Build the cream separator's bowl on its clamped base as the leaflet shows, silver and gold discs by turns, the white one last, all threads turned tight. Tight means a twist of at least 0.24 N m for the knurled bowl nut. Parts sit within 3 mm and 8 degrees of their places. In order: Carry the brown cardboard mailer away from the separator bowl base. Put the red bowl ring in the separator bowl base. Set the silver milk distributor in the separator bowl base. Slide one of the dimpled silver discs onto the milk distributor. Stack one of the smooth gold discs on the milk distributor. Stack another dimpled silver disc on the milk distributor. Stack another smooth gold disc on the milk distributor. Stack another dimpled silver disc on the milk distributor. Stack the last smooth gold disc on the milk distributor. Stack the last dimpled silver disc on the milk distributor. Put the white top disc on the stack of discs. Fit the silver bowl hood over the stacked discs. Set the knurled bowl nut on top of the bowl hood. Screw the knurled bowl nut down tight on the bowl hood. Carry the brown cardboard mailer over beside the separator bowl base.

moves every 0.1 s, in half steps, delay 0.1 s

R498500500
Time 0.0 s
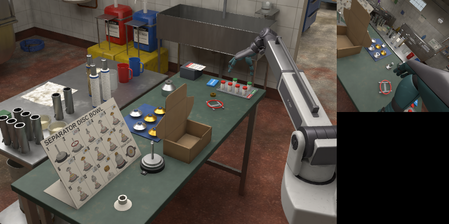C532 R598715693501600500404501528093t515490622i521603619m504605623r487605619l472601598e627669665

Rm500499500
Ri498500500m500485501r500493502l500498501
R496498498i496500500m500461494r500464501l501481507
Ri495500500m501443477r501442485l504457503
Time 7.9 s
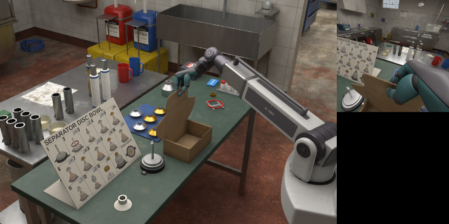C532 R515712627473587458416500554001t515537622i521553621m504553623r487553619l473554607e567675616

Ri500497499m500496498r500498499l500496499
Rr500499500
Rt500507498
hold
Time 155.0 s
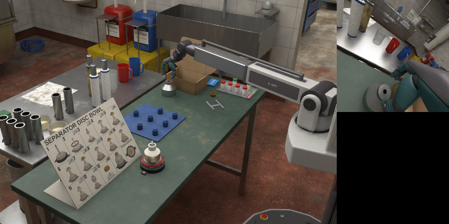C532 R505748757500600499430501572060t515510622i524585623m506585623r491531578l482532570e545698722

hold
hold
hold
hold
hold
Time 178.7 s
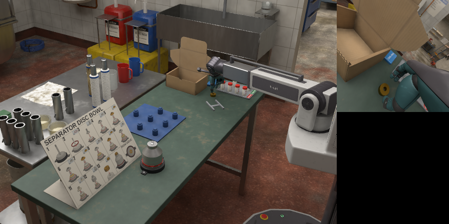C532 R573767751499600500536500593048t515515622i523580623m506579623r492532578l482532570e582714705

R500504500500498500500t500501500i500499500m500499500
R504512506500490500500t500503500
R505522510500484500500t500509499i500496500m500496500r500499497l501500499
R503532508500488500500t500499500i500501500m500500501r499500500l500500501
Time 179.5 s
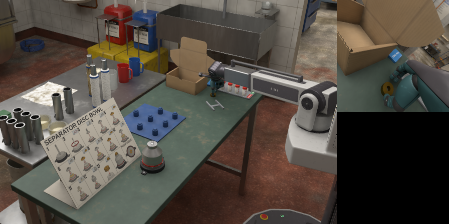C532 R574775753500600500527500596041t515520621i523577623m506576623r491531578l482532570e585721706

Rt500498500
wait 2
R496506500
hold
R496508500t500499501
hold
Rt500498501
hold
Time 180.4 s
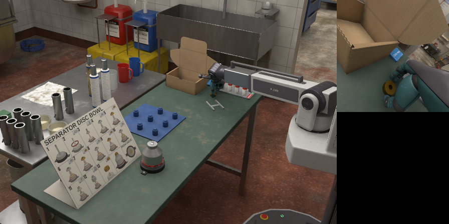C532 R574777752500600500527500596045t515518622i524578623m506578623r491531579l482532570e585723706

Rt501500500i500498500m500499500
R496504500t501502500r500500499
R496500498t501509498i500495499m500495499r500499497l501500498
R496498498t502516496i499492499m500491498r500499496l502499496
R498498500t502517496i499491499m500491498r500499496
Rt499494502i500502501m500502501r500501501l500501502
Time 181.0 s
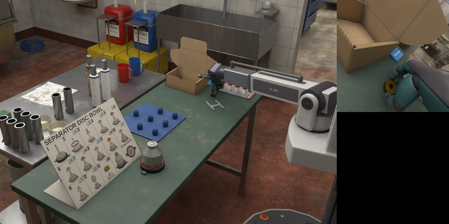C532 R574777752500600500527500596032t516526620i523573622m506573622r492531577l482532568e585722706

Rt499489503i501504501l500501502
Rt499488502m500505501l500501502
Rt500495501m500502501l500501502
Rt500500499i500500499
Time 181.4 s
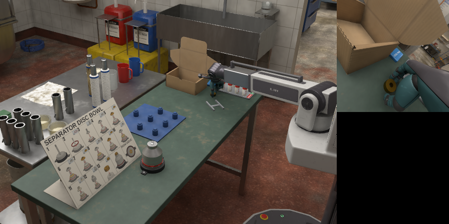C532 R574777752500600500527500596040t515520622i524575623m506575623r492532578l482532569e585722706

Rt500502499
Rt500505500i500493500m500498500l500500501
R498500504t500507500i500490500m500494499
R498502506t500510500i500490500m500491499
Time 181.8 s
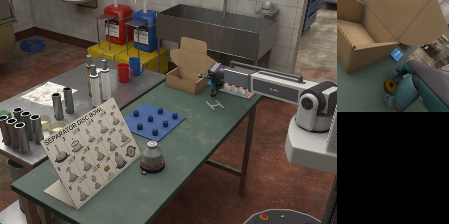C532 R574777752500600500527500596039t515521622i524574623m506575623r492532578l482532570e585722706

Rt500504500i500501500m500495500
Rt500498500m500496500
Rt501500500i499500500
Rt501508498i499492499m500497499r500499498l501500499
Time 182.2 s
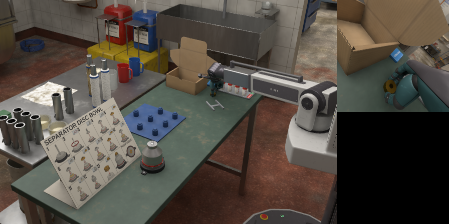C532 R574777753500600500527500596029t515525622i524570623m506568623r492532578l482532570e584722706

Rt501512497i499490499m500496499r500499496l501499496
Rt501509498i500493499m500497499l502499496
Rt501510498m500497499r500499496l502499496
R496494494t501512496i499493498m500496498r500499496l501499496
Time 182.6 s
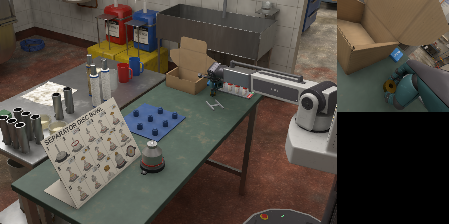C532 R574777753500600500527500596026t515526622i524567623m506566622r492531575l483531567e584722706

R490474475500498500500t502513496i499492498r500499496l501499496
R481460457500492500500t502514496i498490498m500494498r500499496l501499496
R474466446500478500500t502514496r500499496l501500496
R468476440500468500500t502516495i498489498m500493498r500499496
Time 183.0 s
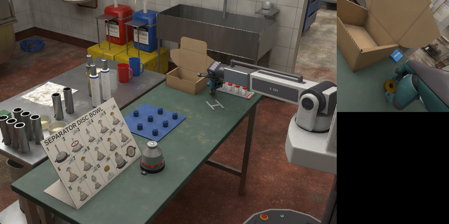C532 R571772748500600500525500597025t515527622i524567623m506566622r492530571l484530562e584718701

R461482425500464500500t502518495i499488498m500493498r500499496
R458484417500462500500t502519494r500499496l500501498
R454482411500460500500i498488497r500500496
R454482411498462502500m499492497
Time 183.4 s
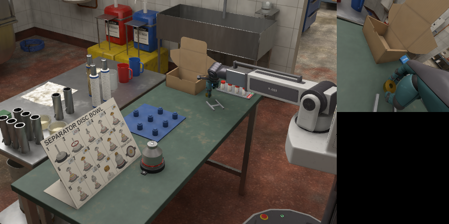C532 R563768732500600501499499600024t515527622i525567623m506566622r492528567l484531558e584715687

R454482411498464502500t503518494r500500497
R454482411500462500500
R454482413498462500500
R454482411498462502500
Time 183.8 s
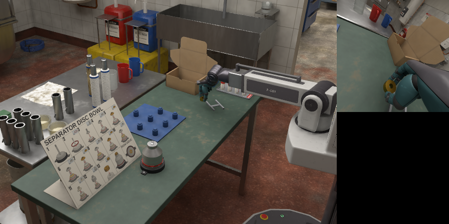C532 R555764715500600501474499597024t515527622i524567623m506565622r492529565l483531557e584711671

R454482411498462502500
R452482410498462500500
R452482412498462500500
R452482410498462502500
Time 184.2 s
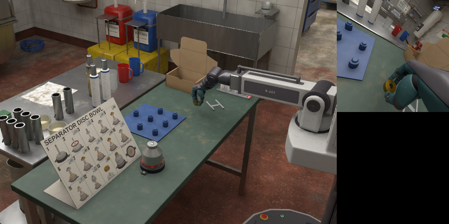C532 R543760693500600500445500584024t515527622i524567623m505565622r492528564l483531557e582708658

R450480412500462502500
R450480412500462500500
R452482412498462500500
R454484413498462502500
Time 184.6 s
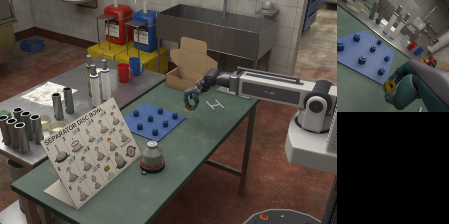C532 R533756673500600501424500565024t515527622i524567623m505565622r492528564l483531557e578704647

R454482409498460502500
R456482409498460500500
R456482411498462500500
R454480411498462500500
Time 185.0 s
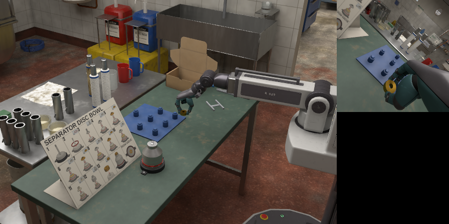C532 R523752654500600501408500540024t515527622i524567623m505565622r492528564l483531557e573701637

R454482411498462500500
R452482410496462502500
R452480412496462502500
R454480413498462500500m501494498
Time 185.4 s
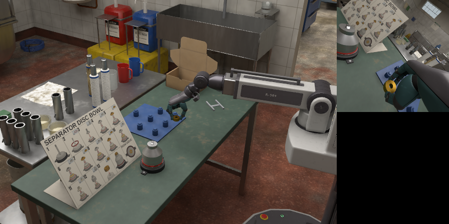C532 R513748634500600501401500512024t515527622i524567623m505565622r492528564l483531557e565698628

R454482413498462500500
R452482410498462500500
R452480412498462500500
R452480412498462502500
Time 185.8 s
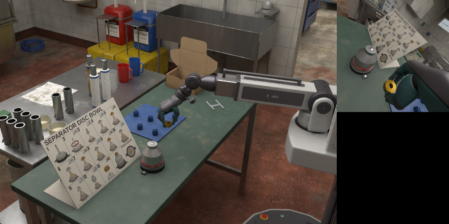C532 R503744614500600501401501484024t515527622i524567623m507566622r492528564l483531557e554695619

R454482413498462500500
R456482417498462500500
R459484423498462500500
R464492435498464500500
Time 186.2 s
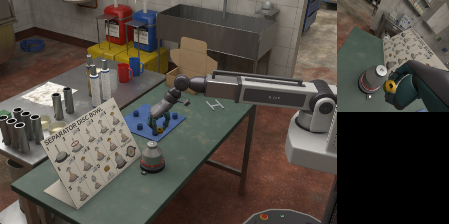C532 R495741597500600501408501460024t515527622i524567623m507566622r492528564l483531557e541691609

R471510452498472500500
R480520471498480500500
R491514487
R498504498
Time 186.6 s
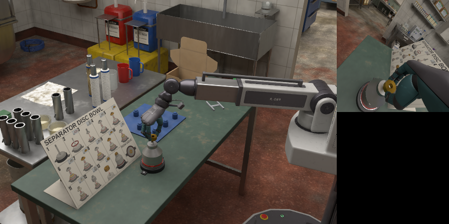C532 R487742583500600501421501438024t515527622i524567623m507566622r492528564l483531557e531692604

R500498502498500502500
hold
R500500504
hold
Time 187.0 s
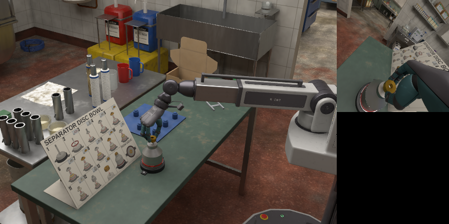C532 R487742583500600500422500437024t515527622i524567623m507566622r492528564l483531557e531693603

hold
R500500502
R502502502
R502506502
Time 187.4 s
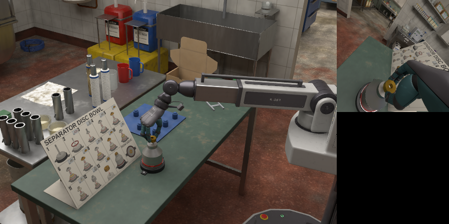C532 R487743583500600500422500437024t515527622i524567623m507566622r492528564l483531557e531693604

R500510502
R500510502
R500510502
R500508502
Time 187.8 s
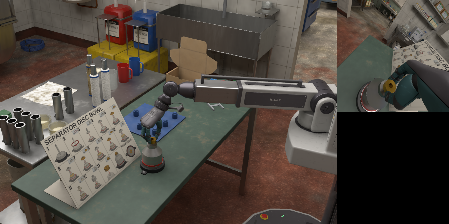C532 R487745583499600500422500437024t515527622i524567623m507566622r492528564l483531557e531695604

hold
hold
R502504502500546498500
R502504502500592496500
R502504502500610498500
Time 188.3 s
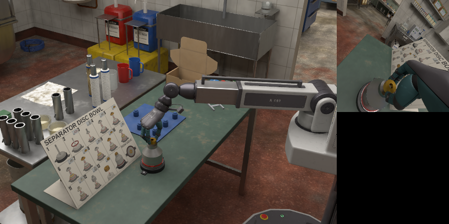C532 R487745583500600500415500448024t514527622i524567623m507566622r492528564l483531557e533696601

R502504502500610500500
R500504500502612500500
R500504500502610498500
R500504502502610500500t505518494i498487497m499492497
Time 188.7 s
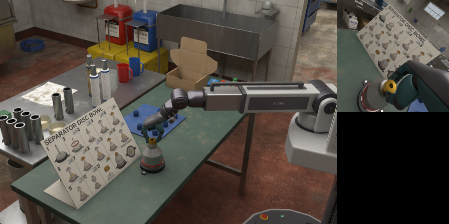C532 R487745583501600499404501527024t514527621i524567623m507566622r492528564l483531557e539695584

R498504502502604500500
R498502502502566500500
R498502502502524498500
hold
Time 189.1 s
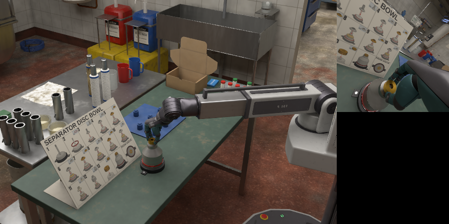C532 R487745583499600500440500580024t514527622i524566623m506565622r492528564l483531557e531696569

hold
Rt504514496i499491498m500495499
Rt501505499i500497500m500498500r500500499
Rt500499500i500501500m500501500r500499500
Rr499500500
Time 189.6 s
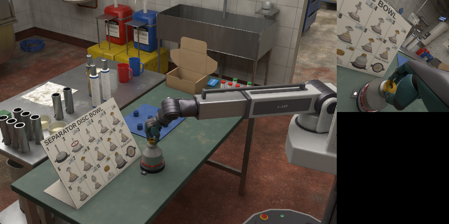C532 R487745583500600500444500583025t515526622i524567623m506566622r492528564l483531557e530695568

Rt500499500i500501500r500500499
Rm500501500r500501500
Rt500498500i500503500m500503500
Rt501493500i500507500m500508500r500500503l500499503
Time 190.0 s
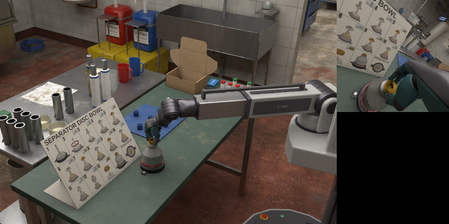C532 R487745583500600500444500583029t514524622i524569623m506567622r492528565l483531557e530696568

Rt501492500i500508500m500509500l499500505
Rt501496500r499502509l499501509
Rl500501508
Rl500501504
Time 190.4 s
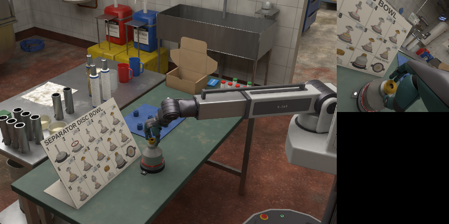C532 R487745583500600500444500583044t515517622i524577623m506577622r492529572l482531564e530696568

R498500504r500501503l500501502
R485500509r500501503l500501502
R469500514l500501504
R461500519l500500504
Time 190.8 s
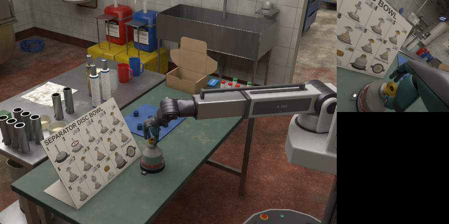C532 R485745584500600500444500583045t515516622i524577623m506577622r492531577l482532567e528696569

R460500525t500504500
R473500538t499507499
R493502548t497509499
R517502543t494510499
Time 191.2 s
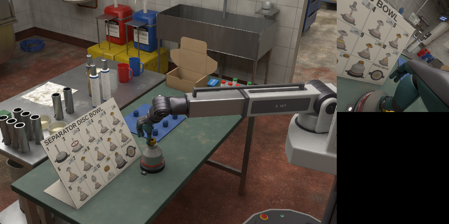C532 R478745589500600500444500583048t522513622i524577623m506577622r492531578l482532570e521696573

R534502532
R543502509t488500500
R543502485t490496500
R526502468t493493500
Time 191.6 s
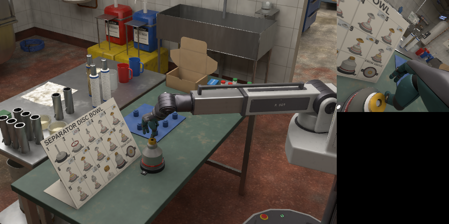C532 R484745594500600500445500583035t516526621i524577623m506577622r492531578l482532570e527696578

R507502460t498492500
R484500465t503495501
R468500476t508495501
R458502497t511499501
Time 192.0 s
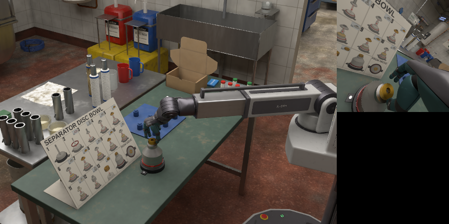C532 R485746586500600501444500583046t505515621i524577623m506577622r492531578l482532570e529696571

R457502519t513504500
R471502540t510508499
R492502550t502509499
R519500543t498509499
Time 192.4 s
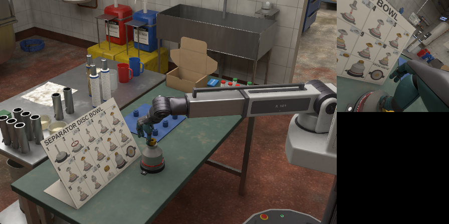C532 R479746588500600500444500583049t521512622i524577623m506577622r492531578l482532570e521696573

R536500531t496507499
R544502507t493501500
R541504483t491494501
R524504466t489489502
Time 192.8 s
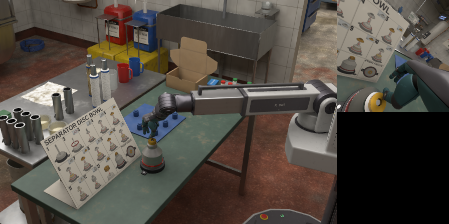C532 R484746594500600500445500583032t524530619i524577623m506577622r492531578l482532570e527696578

R505504456t491483503
R481502461t496482503
R464502475t504485502
R458502499t508494501
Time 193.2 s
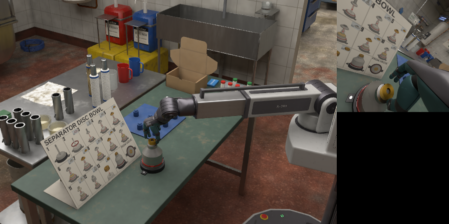C532 R485746586500600501444500583048t504514621i524577623m506577622r492531578l482532570e528696571

R460502521t511500501
R475502540t510506500
R496502550t504510499
R521500544t497511498
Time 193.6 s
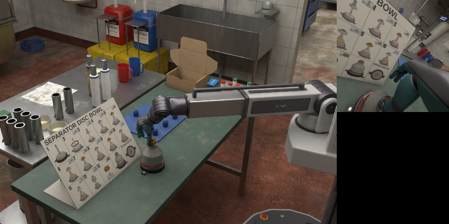C532 R479746588500600500444500583055t520507623i524577623m506577622r492531578l482532570e521696573

R538500531t491510499
R546502507t486504500
R541504481500498500500t485496501
R523504462t488490501
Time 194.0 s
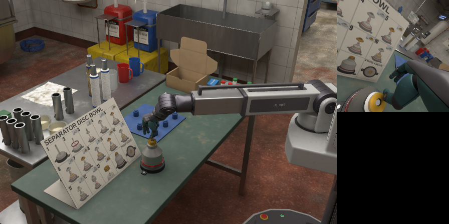C532 R485746594500600500445500583032t519529619i524577623m506577622r492531578l482532570e527696578

R501504456t493487502
R478504464t499487502
R461502481t504490502
R458502505t508496501
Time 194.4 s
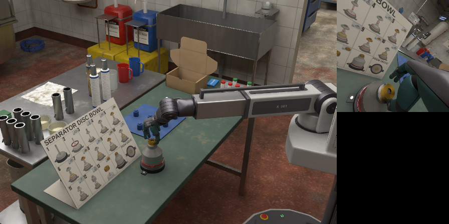C532 R485746585500600500444500583048t504514621i524577623m506577622r492531578l482532570e528697571

R460502527t512502501
R479502545t511508499
R500502550t504512498
R523502542t496512498
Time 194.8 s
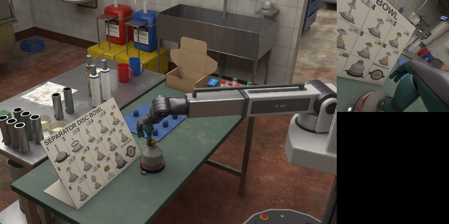C532 R479746589500600500444500583054t521507623i524577623m506577622r492531578l482532570e521696573

R540502527t493510499
R546502501t489503500
R542502477t490495501
R534504466t489491501
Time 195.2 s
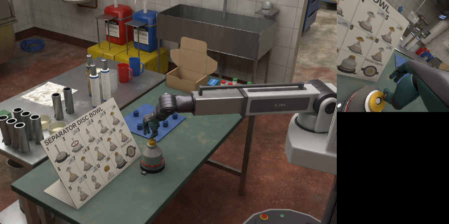C532 R485746594500600500445500583032t522529619i524577623m506577622r492531578l482532570e528696578

R524504466t492487502
R501502462t495488502
R480502465500492500500t500494502
R481502479500456500500t504498501
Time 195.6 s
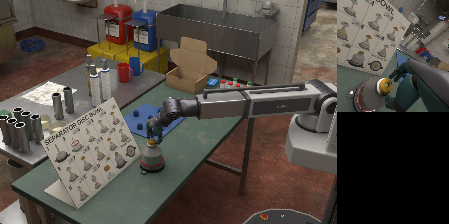C532 R488747585500600500444500583044t510518621i524577623m506577622r492531578l482532570e532697571

R494500496498418500500t505501501
R502498504498400500500
R502498504500398502500
R500498504500396502500
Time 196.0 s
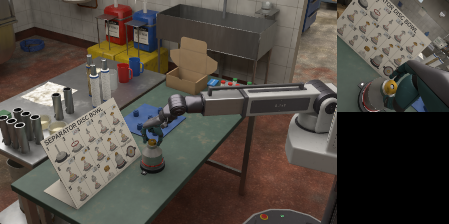C532 R487747582501600500407501537044t515518622i524577623m506577622r492531578l482532570e537697578

R500498506498396502500
R498496506496394502500
R498496504498396502500
R500498504498396502500
